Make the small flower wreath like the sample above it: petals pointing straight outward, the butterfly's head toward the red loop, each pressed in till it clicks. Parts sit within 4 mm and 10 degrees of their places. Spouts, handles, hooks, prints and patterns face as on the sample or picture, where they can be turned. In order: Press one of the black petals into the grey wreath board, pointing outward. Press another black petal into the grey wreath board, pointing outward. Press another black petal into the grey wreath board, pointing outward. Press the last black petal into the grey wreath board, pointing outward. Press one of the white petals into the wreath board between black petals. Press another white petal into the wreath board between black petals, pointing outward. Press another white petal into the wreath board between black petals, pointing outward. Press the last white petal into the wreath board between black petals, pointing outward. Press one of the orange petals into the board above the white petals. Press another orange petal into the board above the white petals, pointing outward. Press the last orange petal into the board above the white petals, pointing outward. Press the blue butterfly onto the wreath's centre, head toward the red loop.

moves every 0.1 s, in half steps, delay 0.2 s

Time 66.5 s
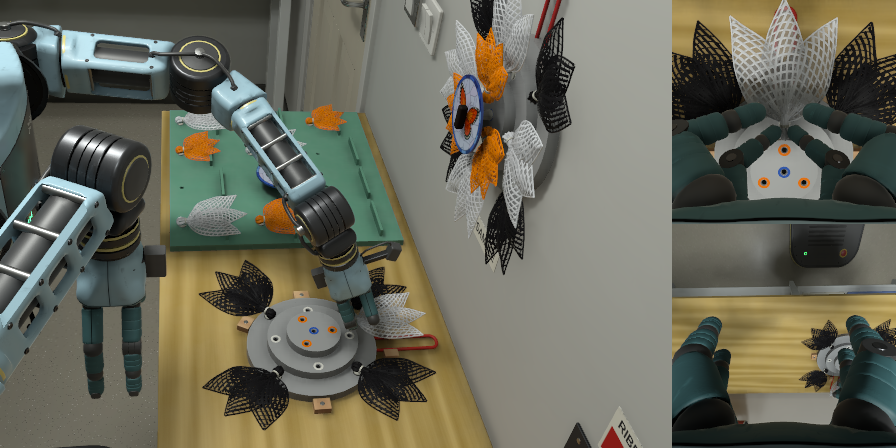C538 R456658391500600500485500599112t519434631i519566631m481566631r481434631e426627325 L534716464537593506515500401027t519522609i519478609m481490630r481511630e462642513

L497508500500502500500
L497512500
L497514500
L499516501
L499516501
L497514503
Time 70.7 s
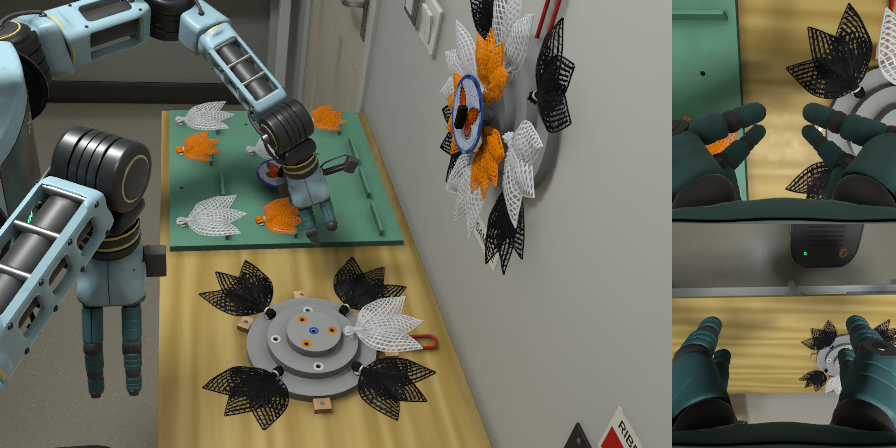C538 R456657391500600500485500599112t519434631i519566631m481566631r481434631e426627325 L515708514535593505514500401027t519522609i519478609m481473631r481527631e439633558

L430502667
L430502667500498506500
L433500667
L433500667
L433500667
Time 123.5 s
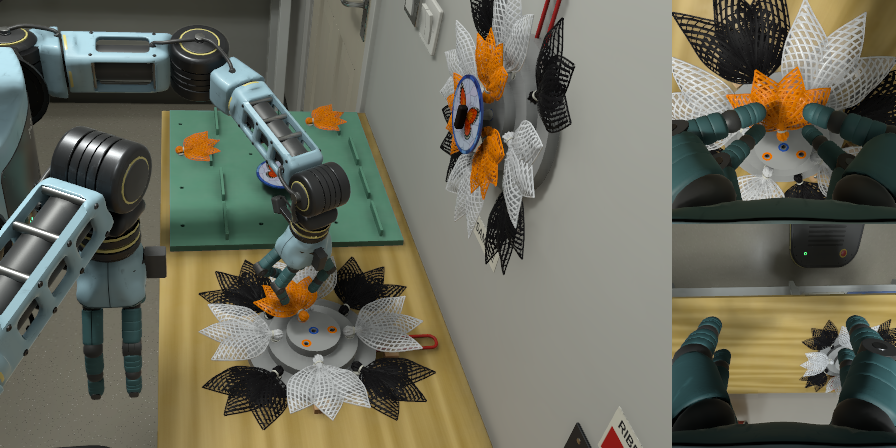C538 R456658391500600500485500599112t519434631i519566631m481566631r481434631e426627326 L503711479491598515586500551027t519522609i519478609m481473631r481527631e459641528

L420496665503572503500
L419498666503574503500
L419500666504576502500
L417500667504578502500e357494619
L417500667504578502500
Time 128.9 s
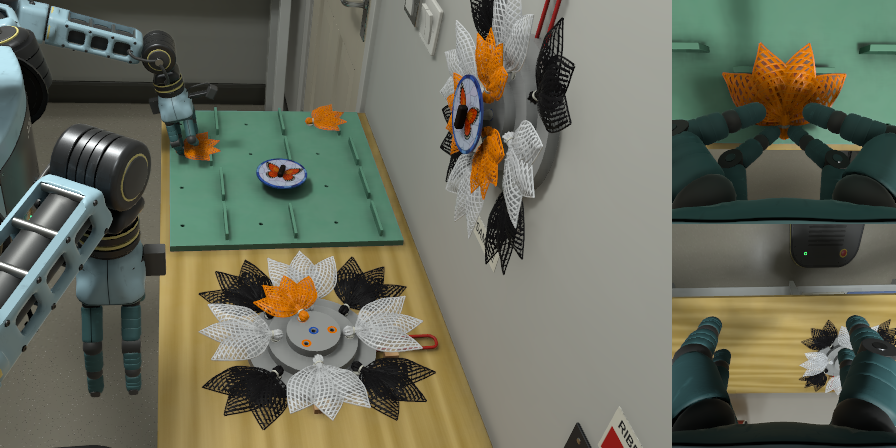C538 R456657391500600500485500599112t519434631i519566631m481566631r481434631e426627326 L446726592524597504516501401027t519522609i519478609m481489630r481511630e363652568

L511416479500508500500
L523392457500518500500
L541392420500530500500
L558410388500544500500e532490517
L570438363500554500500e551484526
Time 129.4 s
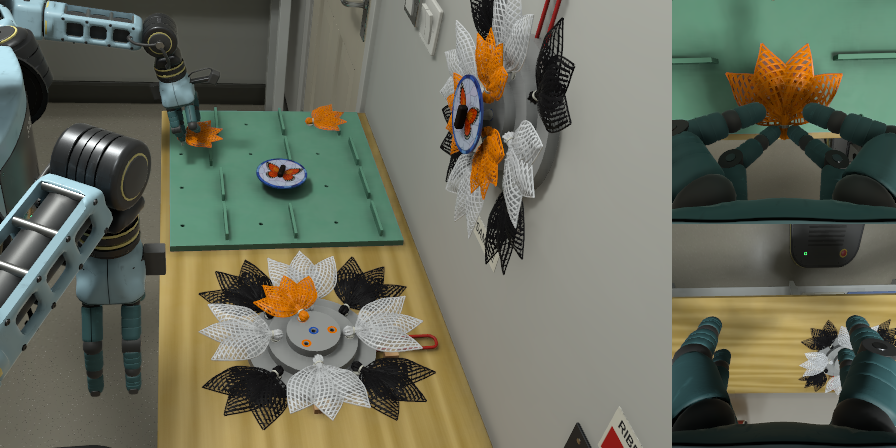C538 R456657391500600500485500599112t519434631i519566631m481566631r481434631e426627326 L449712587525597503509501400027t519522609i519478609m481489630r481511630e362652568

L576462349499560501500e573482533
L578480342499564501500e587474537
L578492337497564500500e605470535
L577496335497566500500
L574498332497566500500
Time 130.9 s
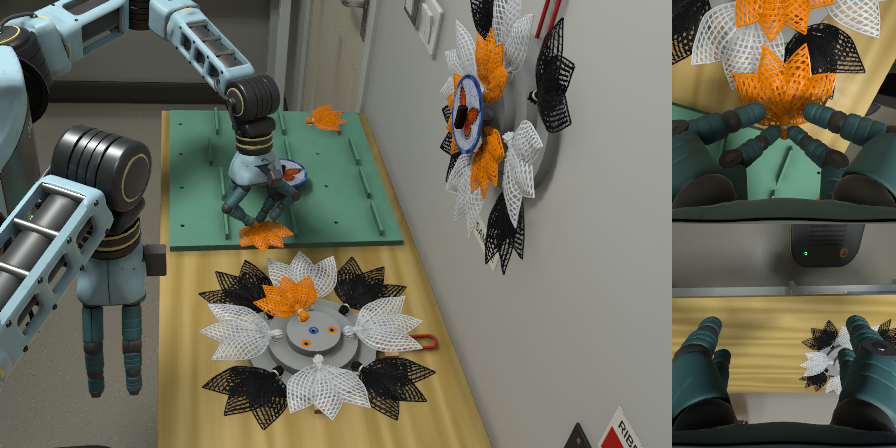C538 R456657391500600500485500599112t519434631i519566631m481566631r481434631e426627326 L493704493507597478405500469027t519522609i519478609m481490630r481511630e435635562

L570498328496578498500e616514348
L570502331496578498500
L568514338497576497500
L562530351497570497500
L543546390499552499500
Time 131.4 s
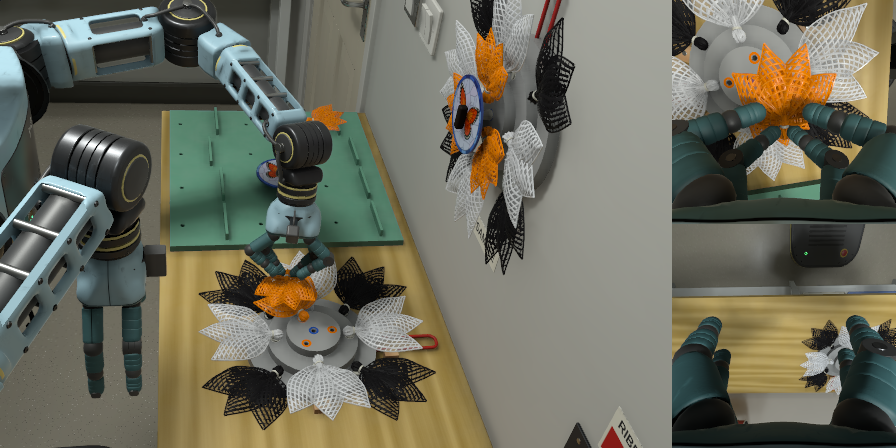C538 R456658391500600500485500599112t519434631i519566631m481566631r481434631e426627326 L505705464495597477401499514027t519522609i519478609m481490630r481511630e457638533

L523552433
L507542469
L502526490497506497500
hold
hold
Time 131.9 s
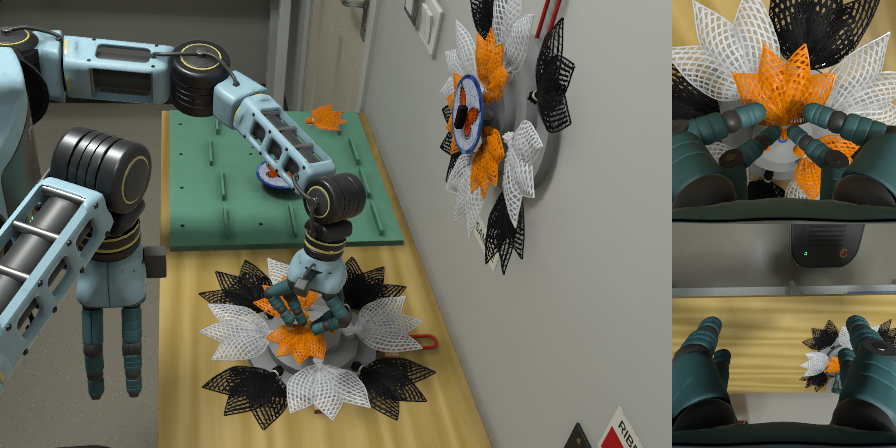C538 R456658391500600500485500599112t519434631i519566631m481566631r481434631e426627326 L511713450490597478407499536027t519522609i519478609m481490630r481511630e462645515

hold
L497500500
hold
L497504503
L497508503
L499512501
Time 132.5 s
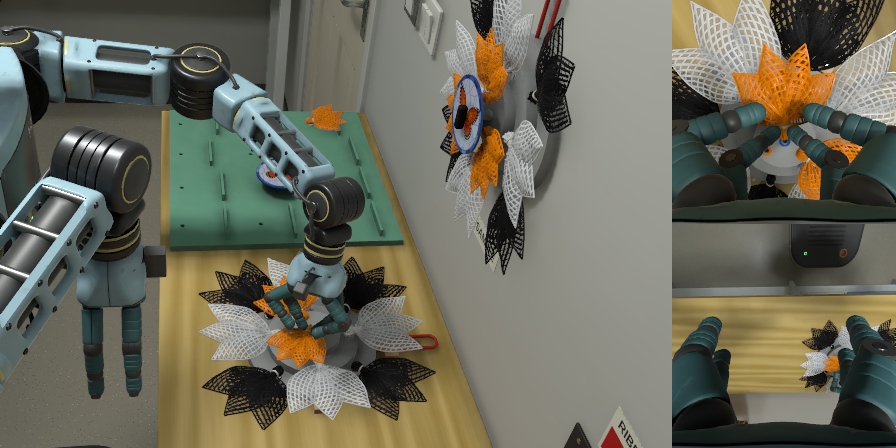C538 R456658391500600500485500599112t519434631i519566631m481566631r481434631e426627326 L511713450491597477407500537027t519522609i519478609m481490630r481511630e462646515

L499514501
L499514501
L497516503
L497514503
L497516503
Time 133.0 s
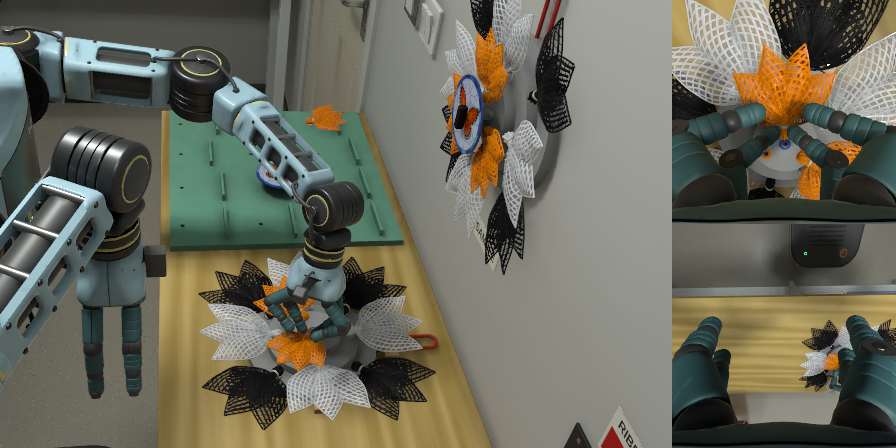C538 R456658391500600500485500599112t519434631i519566631m481566631r481434631e426627326 L511716450491597477407500537027t519522609i519478609m481490630r481511630e462647514

L499514501
L497516500
L497516500
L497518500
L497520500
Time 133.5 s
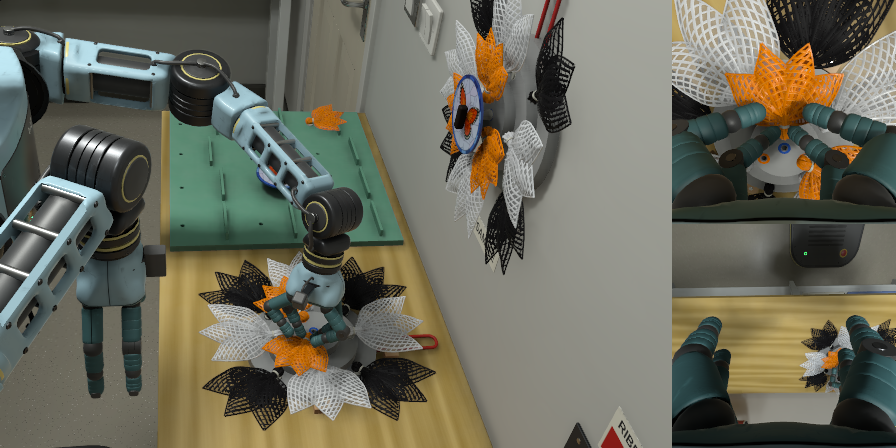C538 R456657391500600500485500599112t519434631i519566631m481566631r481434631e426627326 L511718450491597477407500537027t519522609i519478609m481490630r481512630e462649514

L497524500
L499500501
hold
hold
hold
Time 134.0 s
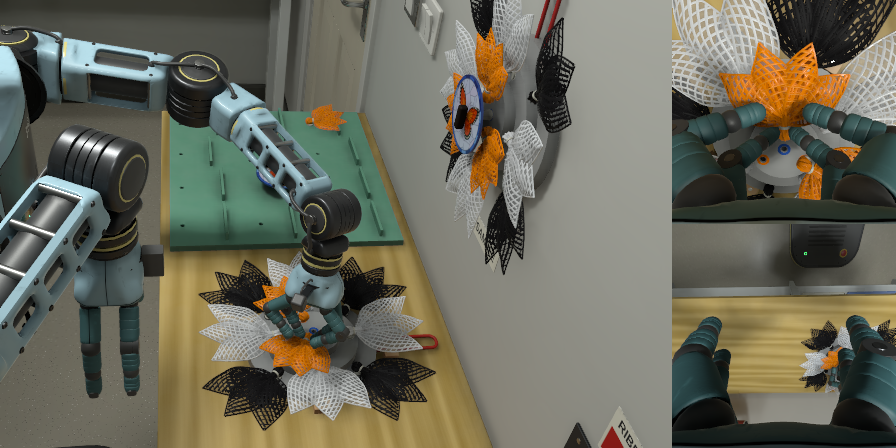C538 R456658391500600500485500599112t519434631i519566631m481566631r481434631e426627326 L511719450491597478407500536027t519522609i519478609m481489629r481512630e462649514

hold
hold
L497502500m500491499r500510500
Lm500493498r500507498
Lm500493498r500507498
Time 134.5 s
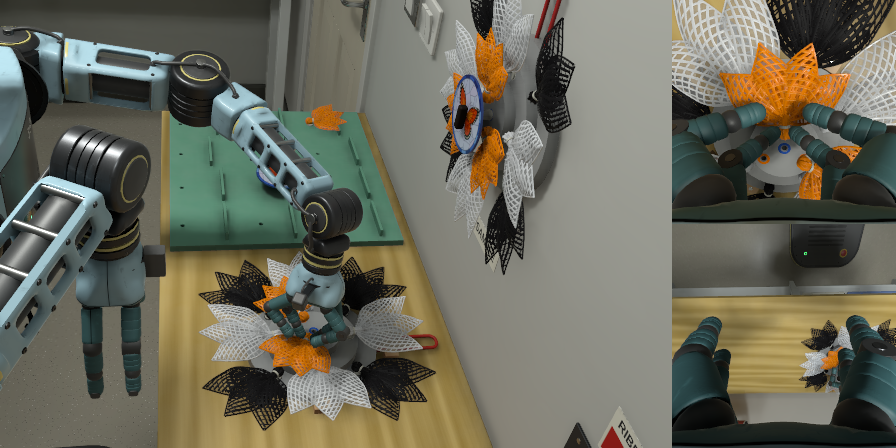C538 R456657391500600500485500599112t519434631i519566631m481566631r481434631e426627326 L511719450491597478407500537027t519522609i519478609m481489629r481513630e462649514

Lm500490499r500509499
Lm500488501r500510501
Lm500490502r500507502
Lm500495502
Lm500498502
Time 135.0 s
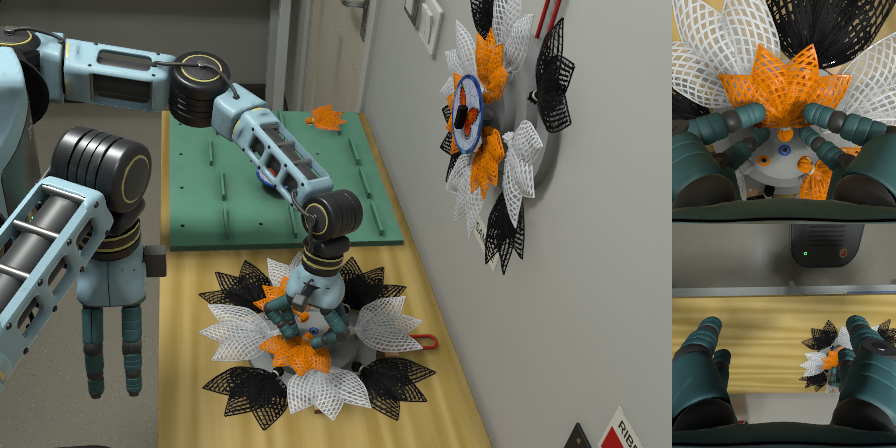C538 R456657391500600500485500599112t519434631i519566631m481566631r481434631e426627326 L511719450491597477407500537027t519522609i519478609m481475628r481526629e462649514

Lm500500502r500500501
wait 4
L496498504
hold
hold
hold
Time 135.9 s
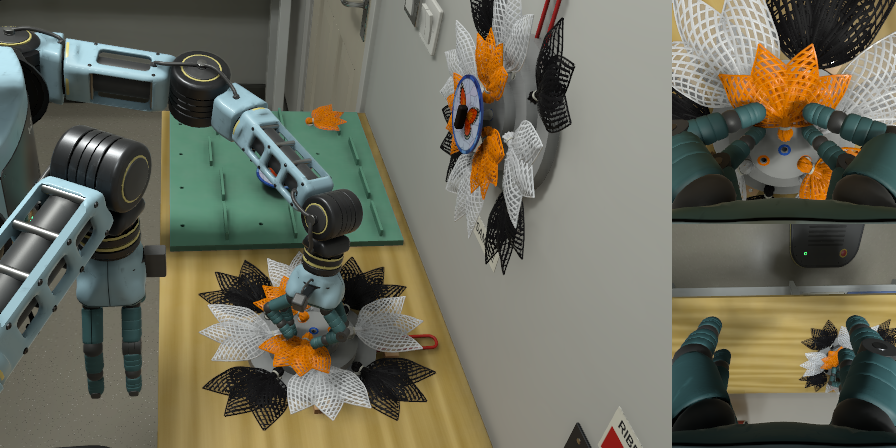C538 R456658391500600500485500599112t519434631i519566631m481566631r481434631e426627326 L511719450491597477407500537027t519522609i519478609m481473631r481527631e462649514

hold
L497480503
L497460508500498500500
L494444541497484500500
L491440582496464501500
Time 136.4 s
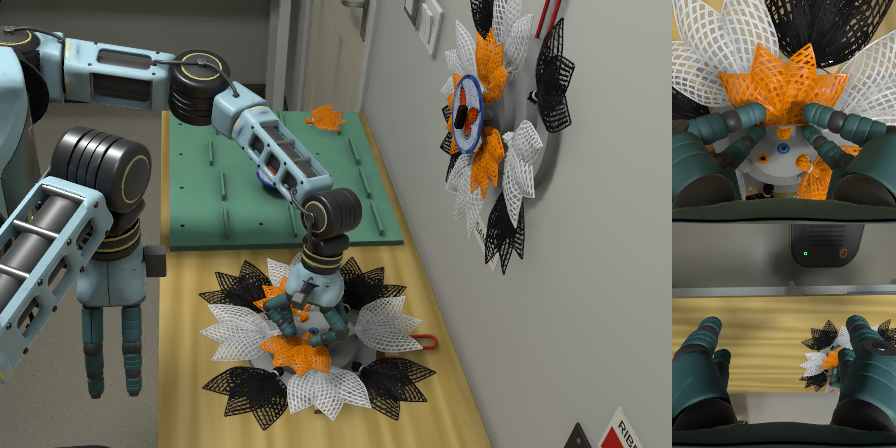C538 R456658391500600500485500599112t519434631i519566631m481566631r481434631e426627326 L511716450491597477407500536027t519522609i519478609m481473631r481527631e462648515

L489454624493446501500
L487472655491434502500
L488488671490428501500
L488494676490424501500e417486641
L489496678490426501500e406486629
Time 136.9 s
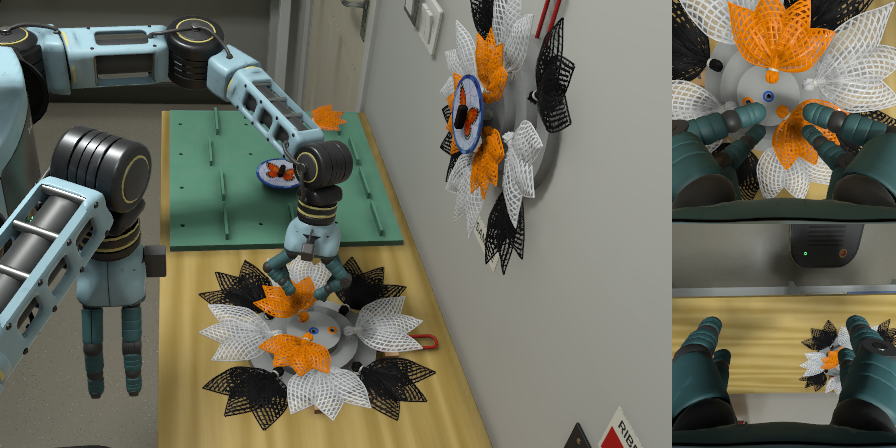C538 R456657391500600500485500599112t519434631i519566631m481566631r481434631e426627326 L510709472499596471400501505027t519522609i519478609m481473631r481527631e455642539

L489498678492426500500
L492498678490428498500
L492500678492430497500
L493500677492432497500
L493498677493434495500
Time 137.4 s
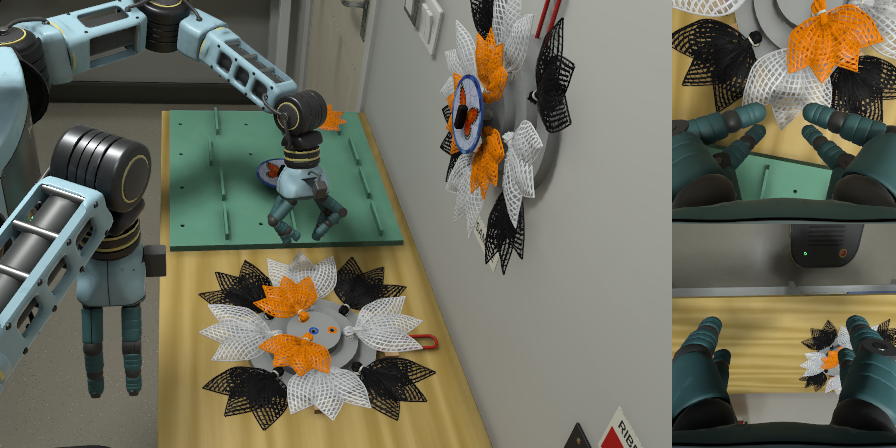C538 R456657391500600500485500599112t519434631i519566631m481566631r481434631e426627326 L509709506515594468410500457027t519522609i519478609m481473631r481527631e436641561

L492498675496434496500
L492498675496436496500e420502537
L489498675496436496500e425500531
L489498675496438493500e434500525
L486498675496440493500
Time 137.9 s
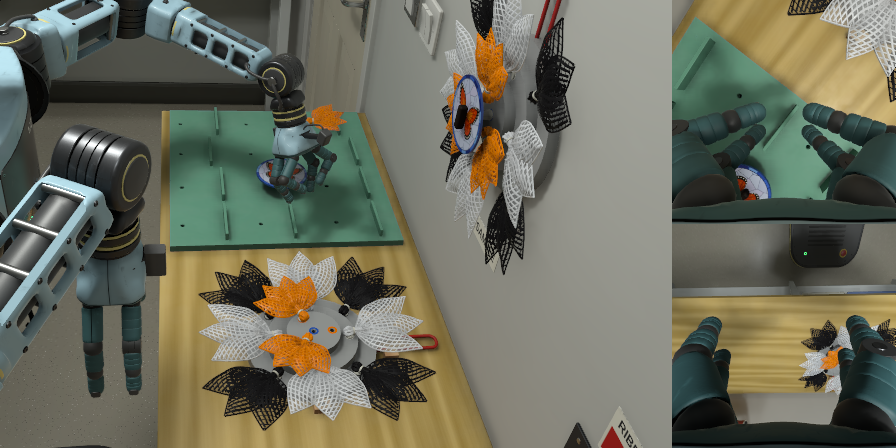C538 R456657391500600500485500599112t519434631i519566631m481566631r481434631e426627326 L509708543532591475440500420027t519522609i519478609m481473631r481527631e419642571

L485498673499440493500
L483500675499440493500
L482500673499440493500
L479500673500442492500
L478498672500442492500
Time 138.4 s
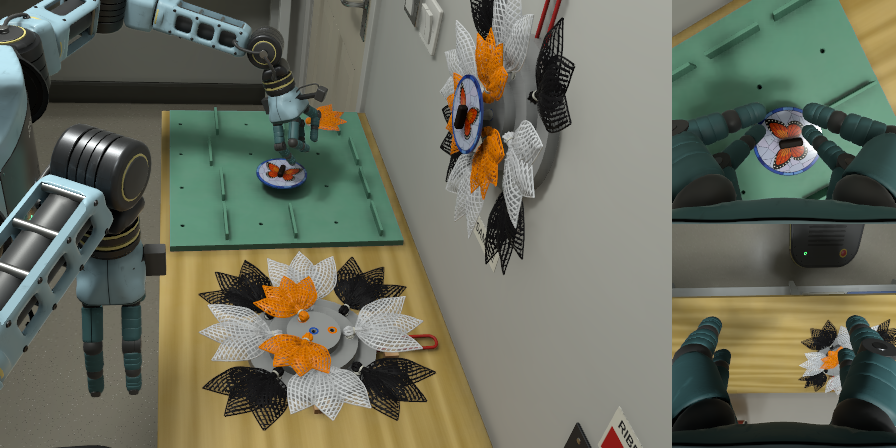C538 R456657391500600500485500599112t519434631i519566631m481566631r481434631e426627326 L507708577544589488476499403027t519522609i519478609m481473631r481527631e409643575

L475498669502444493500
L474500659502446493500
L479506628503458494500
L483514591502468496500
L489514553503482497500
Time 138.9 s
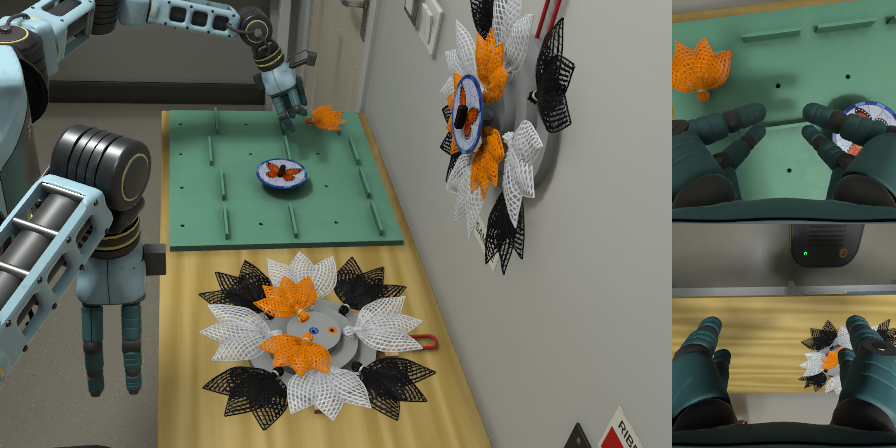C538 R456657391500600500485500599112t519434631i519566631m481566631r481434631e426627326 L503709606549587503508499400027t519522609i519478609m481473631r481527631e407644575

hold
hold
hold
hold
hold
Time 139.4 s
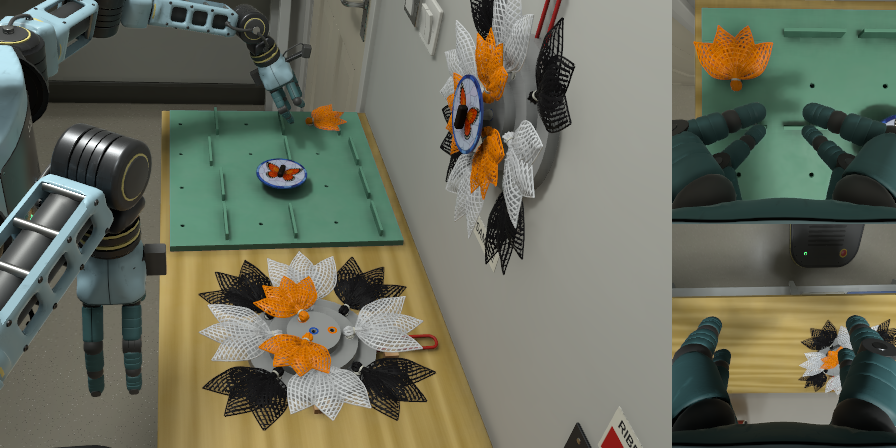C538 R456657391500600500485500599112t519434631i519566631m481566631r481434631e426627326 L502711613549587508516500401027t519522609i519478609m481473631r481527631e408645575

hold
L500498497
L502498496
L500498494
hold
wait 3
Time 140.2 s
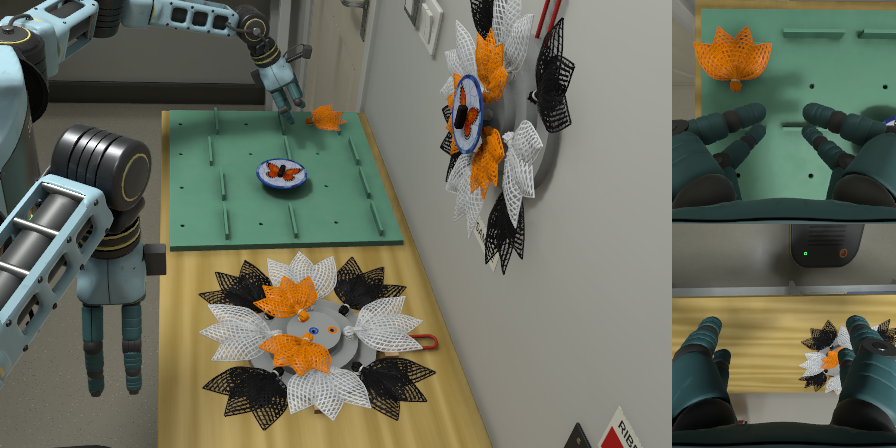C538 R456657391500600500485500599112t519434631i519566631m481566631r481434631e426627326 L502711612549587508516500401027t519522609i519478609m481473631r481527631e408645575

B505507500
B514519500
B523531500
B528538501
B529538501
B524532500
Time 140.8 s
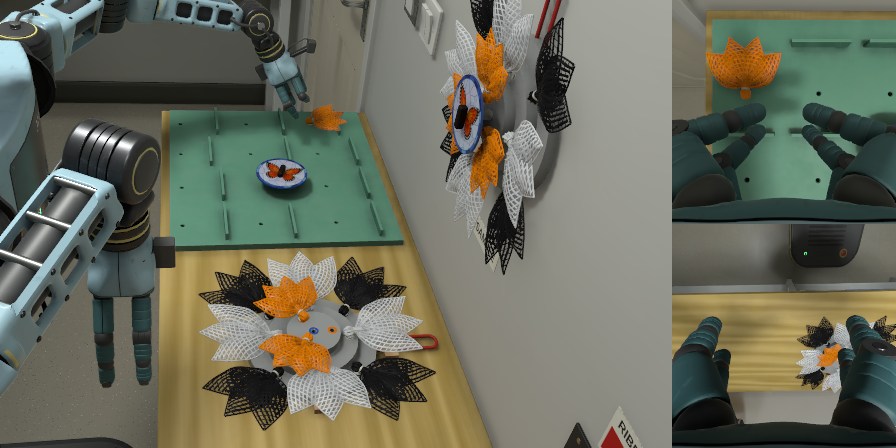C538 R462657403500600500485500599112t519434631i519566631m481566631r481434631e432626338 L508710624549587508516500401027t519522609i519478609m481473631r481527631e415645587

B514519500
hold
hold
hold
hold
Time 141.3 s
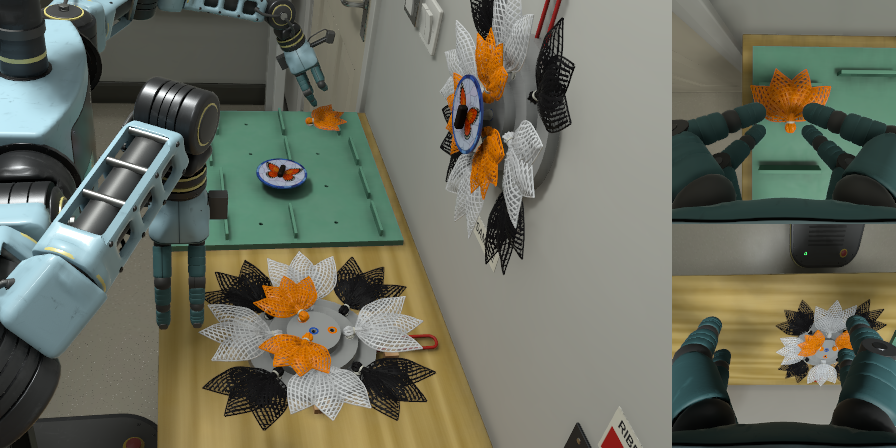C538 R468657414500600500485500599112t519434631i519566631m481566631r481434631e438629347 L514711635549587508516500401027t519522609i519478609m481473631r481527631e419645597

L504508507
hold
hold
hold
hold
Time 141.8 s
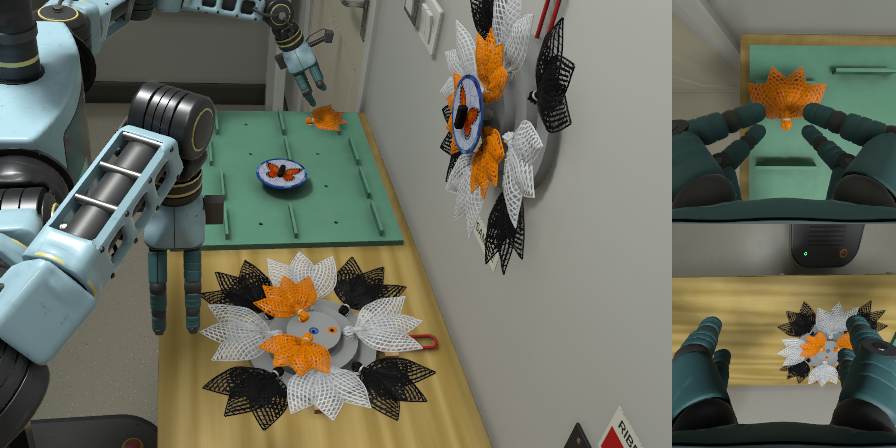C538 R468657414500600500485500599112t519434631i519566631m481566631r481434631e438627348 L514711635549587508516500401027t519522609i519478609m481473631r481527631e420645597

hold
hold
hold
hold
hold
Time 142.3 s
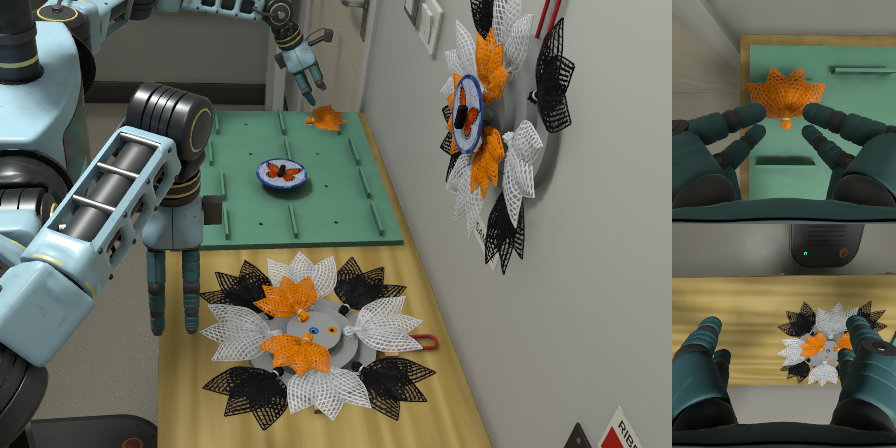C538 R468657413500600500485500599112t519434631i519566631m481566631r481434631e438627348 L514711634549587508516500401027t519522609i519478609m481473631r481527631e420645597

L499506496
L502518496
L503534494
L503550494
L503558494500500497500
L500562494
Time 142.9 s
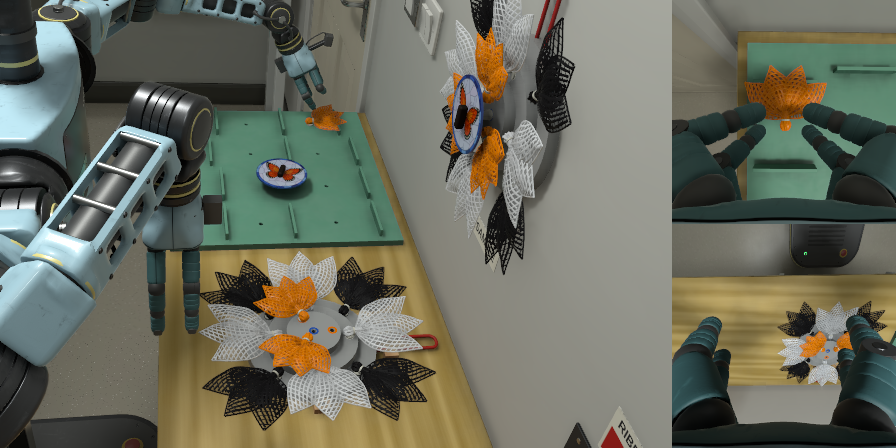C538 R468657413500600500485500599112t519434631i519566631m481566631r481434631e438627348 L514715634549587508516500401027t519522609i519478609m481473631r481527631e421647596

L499552496
L497540497
L497524500
hold
hold
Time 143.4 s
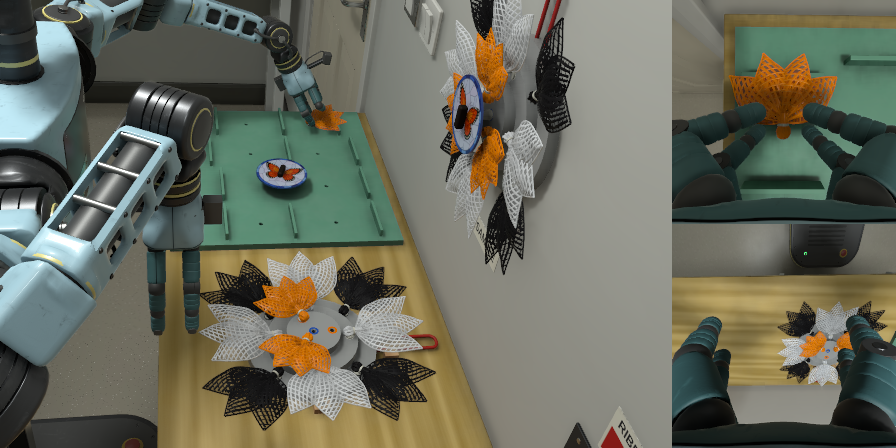C538 R468657413500600500485500599112t519434631i519566631m481566631r481434631e438627348 L514725634550586508516500401027t519522609i519478609m481473631r481527631e424650595

hold
hold
Lm500507500r500491500
Lm500513499r500486498
Lm500514498r500486498
Lm500514497r500486497
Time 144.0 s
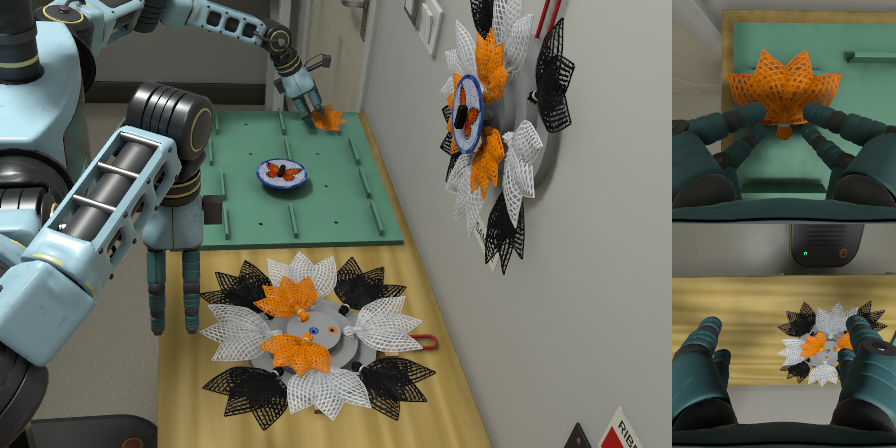C538 R468657413500600500485500599112t519434631i519566631m481566631r481434631e438627348 L515725634550586508516500401027t519522609i519478609m481480631r481518630e424650595

Lm500514496r500487497
Lm500513496r500487496
Lm500514495r500487495
Lm500515494r500486495
hold
Lm500514494
hold
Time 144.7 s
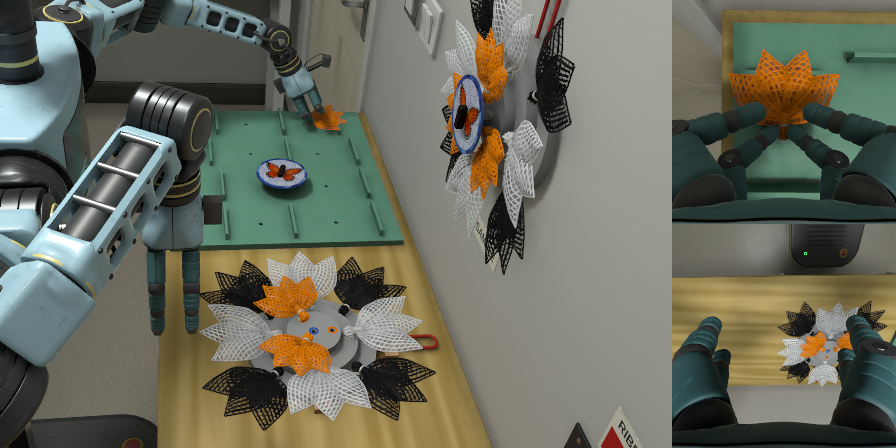C538 R468657413500600500485500599112t519434631i519566631m481566631r481434631e438627348 L514725634550586508516500401027t519522609i519478609m481489630r481510630e424650595

hold
L499478499
L497452494
L500414476
L501388450
L504388410
L507408372
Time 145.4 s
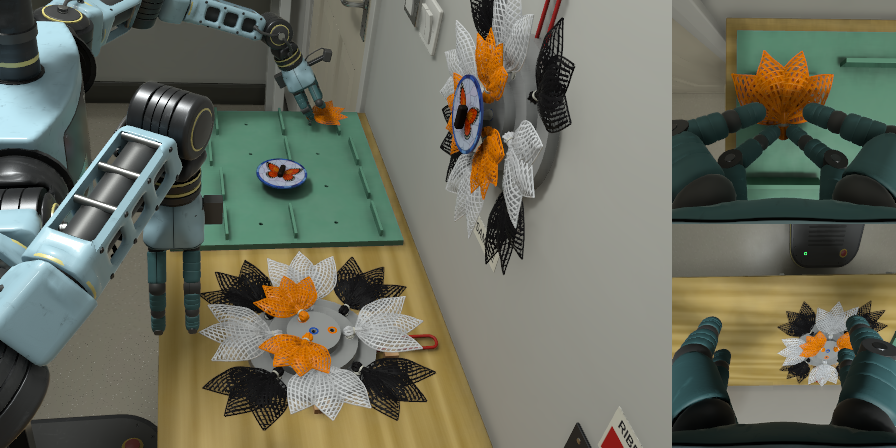C538 R468657414500600500485500599112t519434631i519566631m481566631r481434631e438627348 L515718632550586508516500401027t519522609i519478609m481489630r481510630e420647597

L510438345
L511464328
L511482319
Re500500500 L511492316e521492497
L511496314
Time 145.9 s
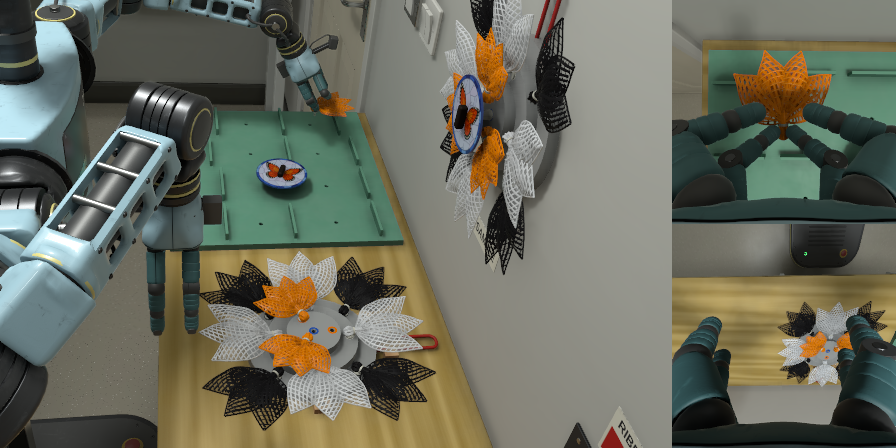C538 R468657413500600500485500599112t519434631i519566631m481566631r481434631e438627348 L516704607550586509516500401027t519522609i519478609m481489630r481510630e413644598

L510496315
L510498315
L511498316
L511500316e593492469
L510500318
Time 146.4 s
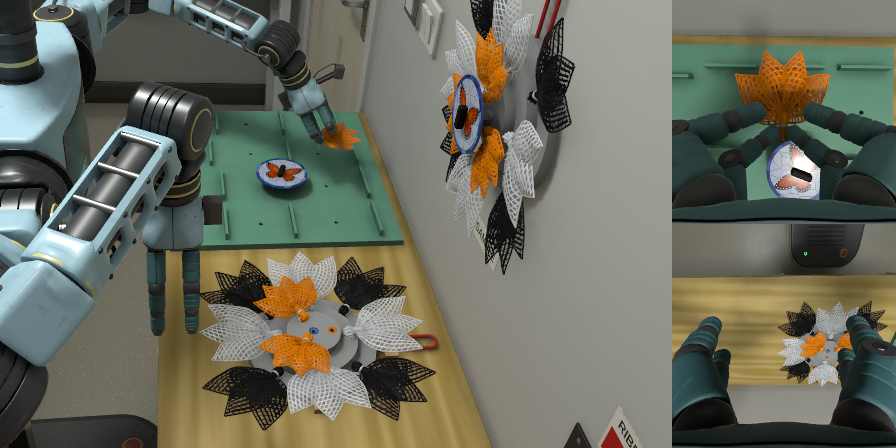C538 R468657413500600500485500599112t519434631i519566631m481566631r481434631e438627348 L519703572550586509516500401027t519522609i519478609m481489630r481510630e423643596

L510498318
L510498318499500501500
L510498318
L510498318e619500408
L510498318e614496393
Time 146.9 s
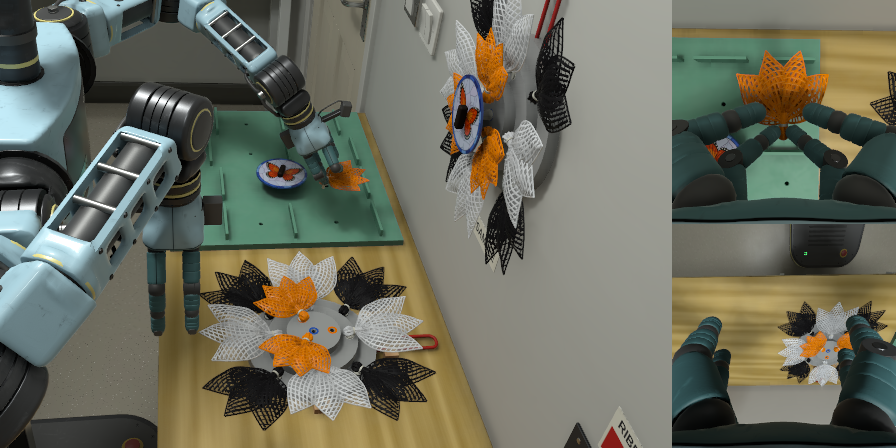C538 R468657413500600500485500599112t519434631i519566631m481566631r481434631e438627348 L521703537550586509516500401027t519522609i519478609m481489630r481510630e445642586

L510498318
L510498318
L510498318
L508498319
L508502319499502499500
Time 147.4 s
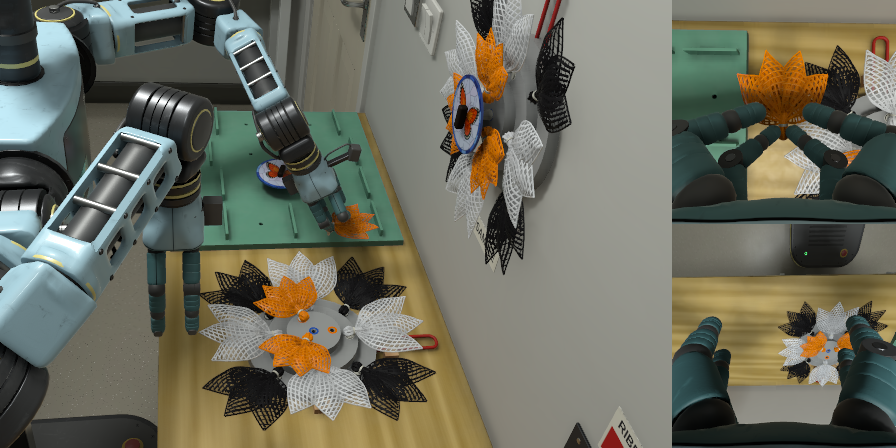C538 R468658413500600500485500599112t519434631i519566631m481566631r481434631e438627348 L523703502549587509516501401027t519522609i519478609m481489630r481510630e465642562

L507512326
L507528342
L504544386
L500550432
L498542472
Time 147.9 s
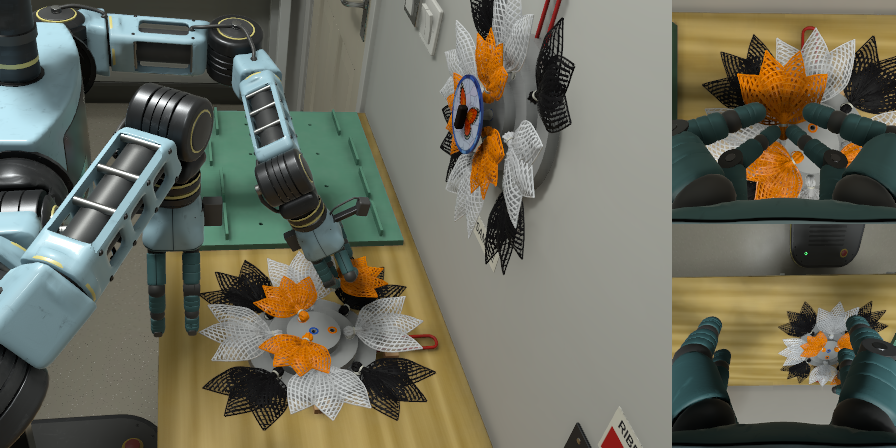C538 R468658413500600500485500599112t519434631i519566631m481566631r481434631e438627348 L525706468549587509516501401027t519522609i519478609m481489630r481510630e474646533

hold
hold
hold
hold
hold
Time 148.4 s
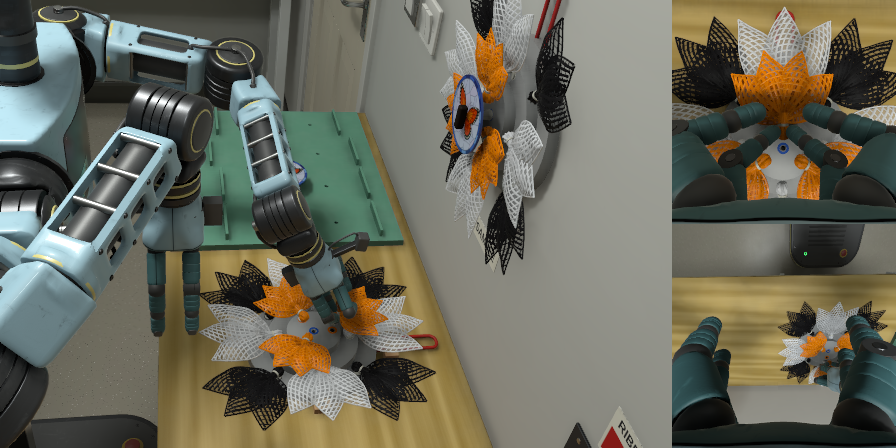C538 R468657413500600500485500599112t519434631i519566631m481566631r481434631e438627348 L525712462549587508516500401027t519522609i519478609m481489630r481510630e473649529

hold
hold
L498498504
L498498504
L498498504
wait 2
L497502503
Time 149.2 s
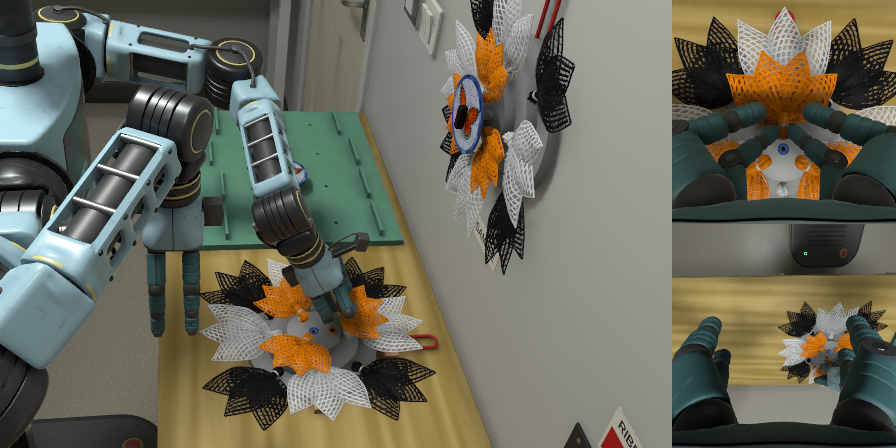C538 R468658413500600500485500599112t519434631i519566631m481566631r481434631e438627348 L526712462550587508516500401027t519522609i519478609m481489630r481510630e473649529

L499506501500502500500
L497510500
L499512501
L497514500500502500500
L499516501
L499516501
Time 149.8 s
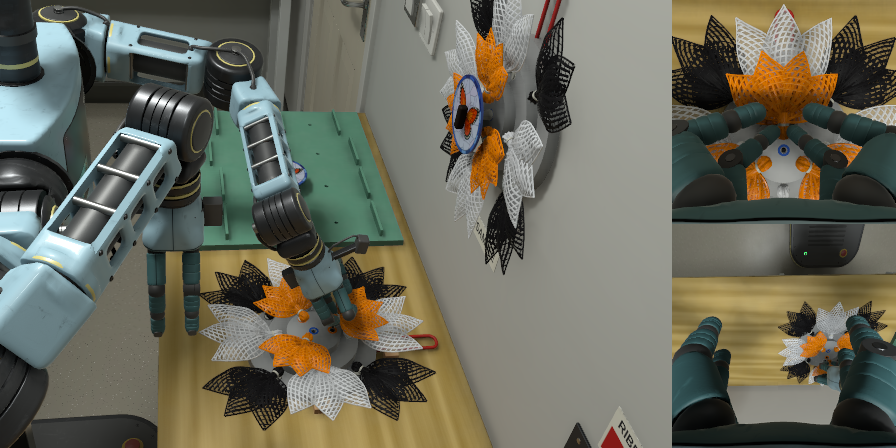C538 R468658413500600500485500599112t519434631i519566631m481566631r481434631e438627348 L526714462550587507515500401027t519522609i519478609m481489630r481510630e473650529

L499516501
L497516503
L497514503
L499514501
L499516501
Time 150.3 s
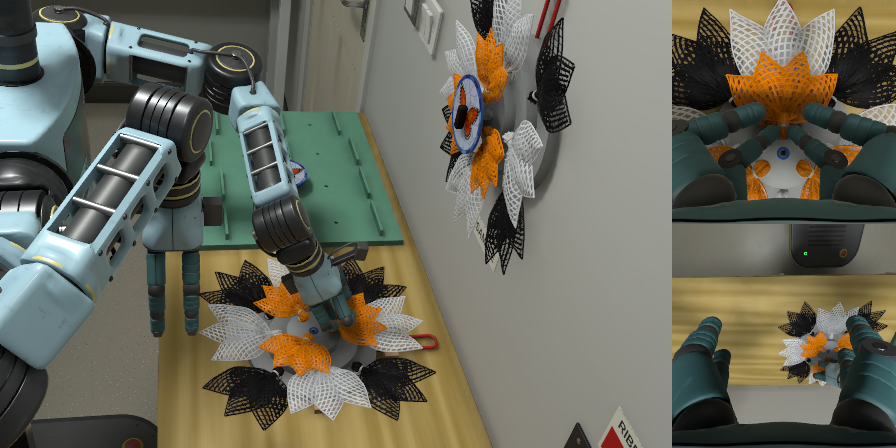C538 R468657413500600500485500599112t519434631i519566631m481566631r481434631e438627348 L525717462549587507514500401027t519522609i519478609m481489630r481511630e473651529

L500520503
L500524503
L501500501
L500498503
hold
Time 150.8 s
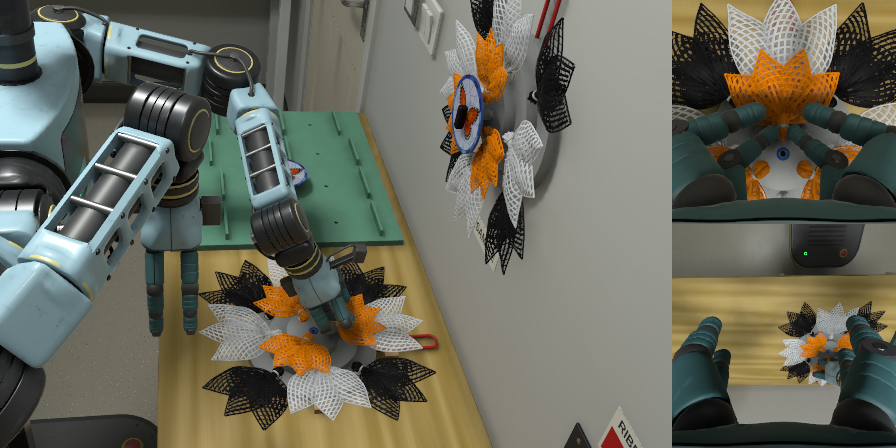C538 R468657413500600500485500599112t519434631i519566631m481566631r481434631e438627348 L525717462550587507514500401027t519522609i519478609m481488630r481511630e473652528

hold
hold
hold
Lm500500499r500501499
Lm500491499r500508499
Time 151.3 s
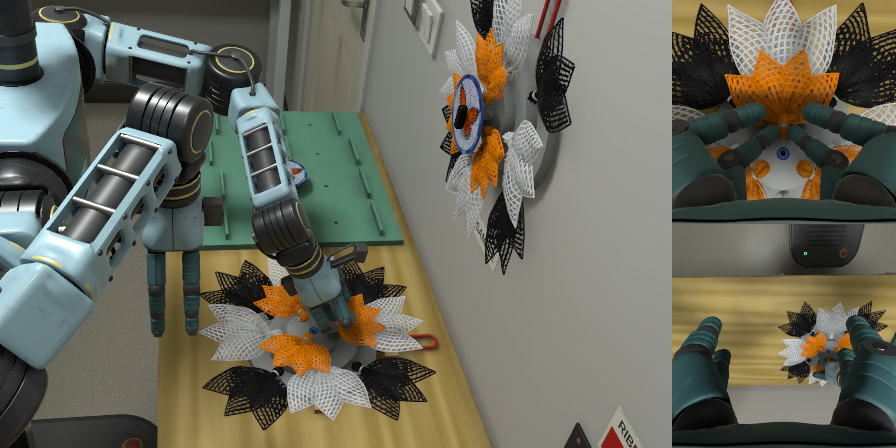C538 R468658413500600500485500599112t519434631i519566631m481566631r481434631e438627348 L525717462549587507514500401027t519522609i519478609m481488630r481511630e473651529

Lm500493498r500507498
Lm500493498r500507498
Lm500491499r500510500
Lm500488501r500510501
Lm500491502r500508502
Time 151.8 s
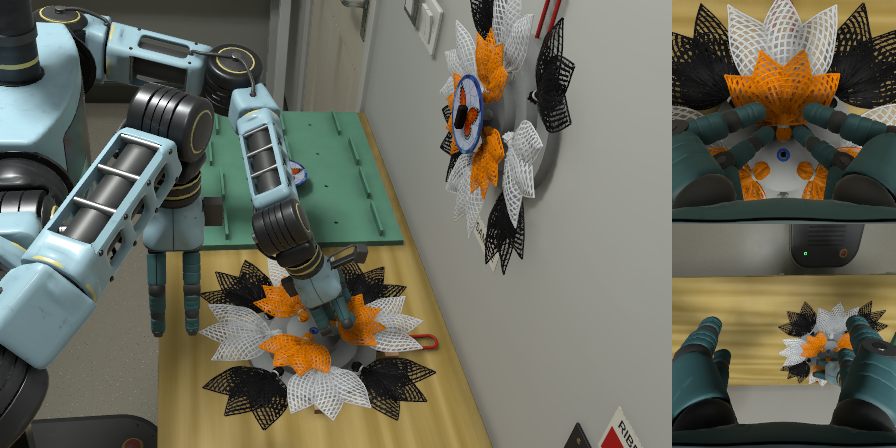C538 R468658413500600500485500599112t519434631i519566631m481566631r481434631e438627348 L526718462549587507514500401027t519522609i519478609m481480628r481519628e473652529

Lm500496503r500504502
hold
hold
L499478501
L497458508500498500500
L489444545500488503500
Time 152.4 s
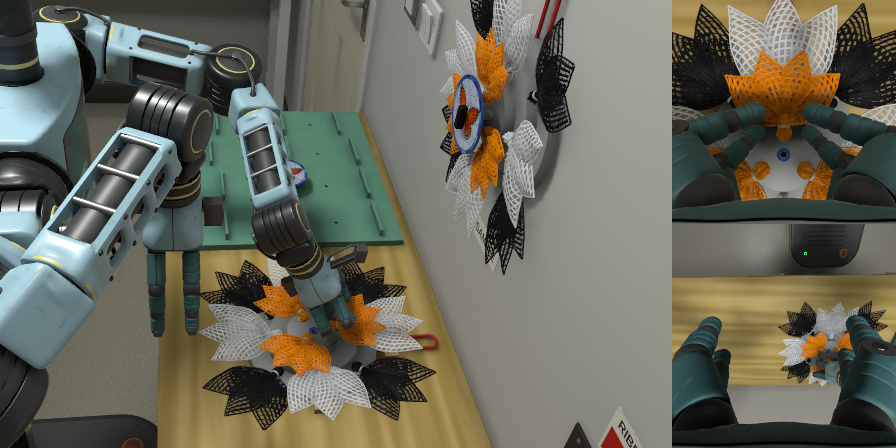C538 R468658413500600500485500599112t519434631i519566631m481566631r481434631e438627348 L526717462549587507514500401027t519522609i519478609m481472631r481527630e473651529

L482444587497476506500
L474460629497462508500
L467478657497454511500
L462490670497450511500
L458496674497448511500
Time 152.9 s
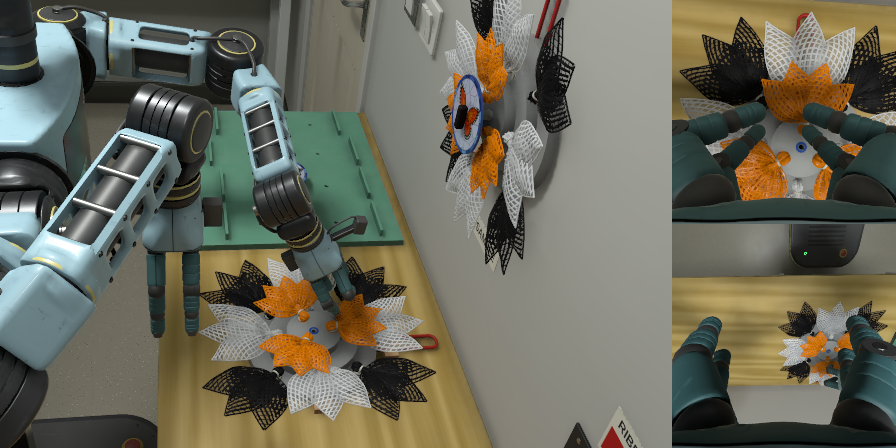C538 R468658413500600500485500599112t519434631i519566631m481566631r481434631e438627348 L523709475546588512526499404027t519522609i519478609m481473631r481527631e472646542

L455500676497446511500
L454500678495444513500
L451502678494444511500
L451502678492444512500
L448502677491442511500
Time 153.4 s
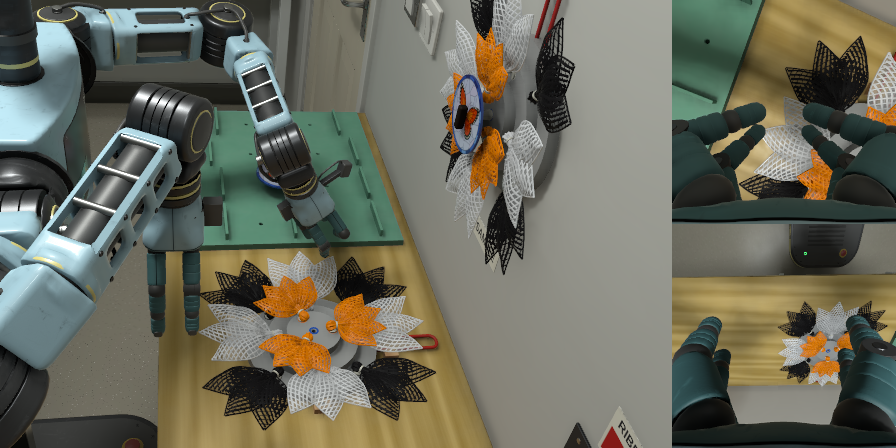C538 R468658413500600500485500599112t519434631i519566631m481566631r481434631e438627348 L516708508534591522557499418027t519522609i519478609m481473631r481527631e463646566

L447500676491442511500
L445502677492442510500
L447502676491440508500
L445502674490440507500e394490567
L448500669490440507500
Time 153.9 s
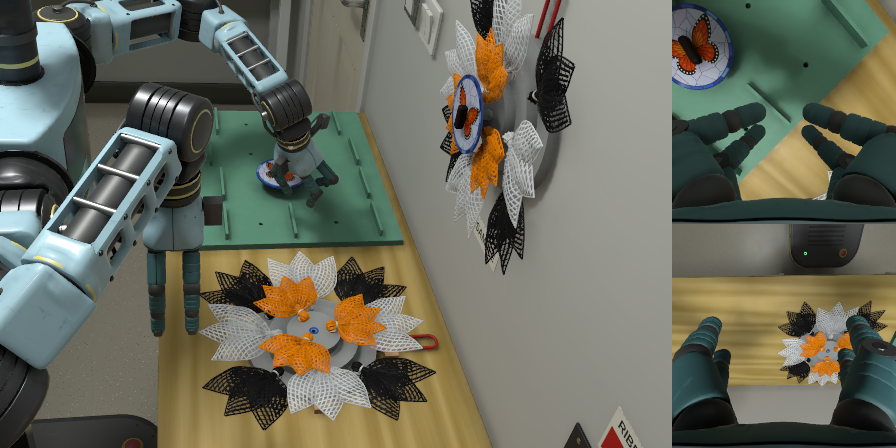C538 R468657413500600500485500599112t519434631i519566631m481566631r481434631e438627348 L507708542519595526583499444027t519522609i519478609m481473631r481527631e444646586

L454500645491448505500
L464500614493458504500
L474500572494474503500
hold
L492500515
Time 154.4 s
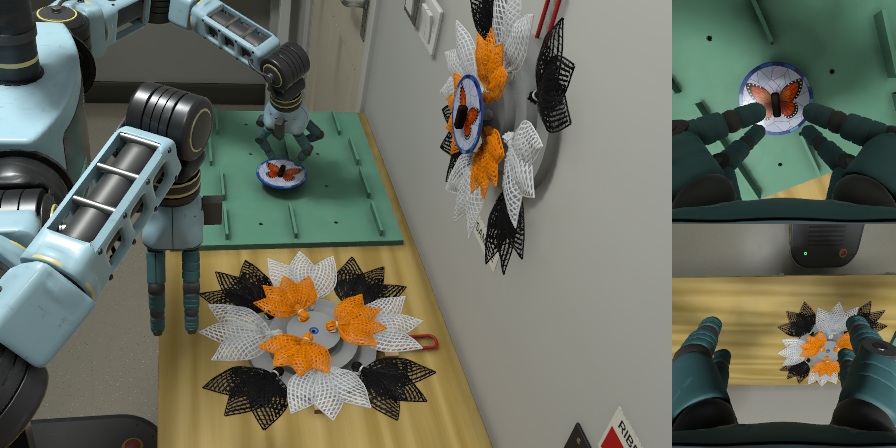C538 R468657413500600500485500599112t519434631i519566631m481566631r481434631e438627348 L498709570506597524597499476027t519522609i519478609m481473631r481527631e428645594

hold
hold
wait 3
L500500497
hold
hold
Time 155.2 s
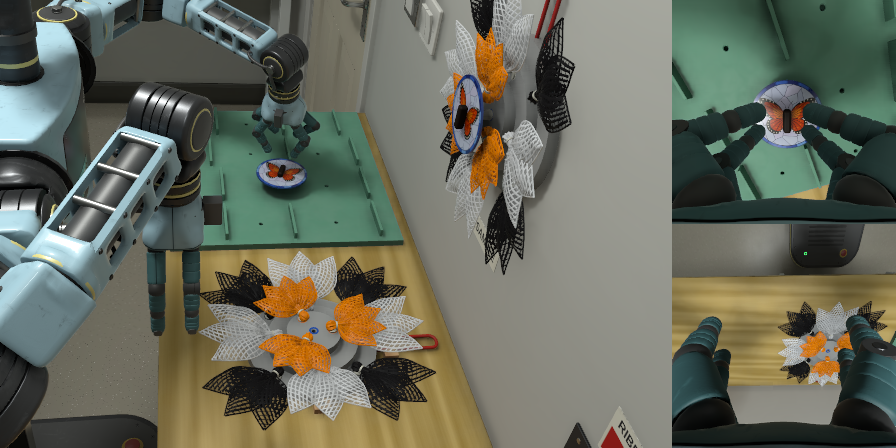C538 R468657413500600500485500599112t519434631i519566631m481566631r481434631e438627348 L497709574505597523598500480027t519522609i519478609m481473631r481527631e427645595

L499498499
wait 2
L500514497500498500500
L501530499
L503546497501498499500
L503550500501498499500
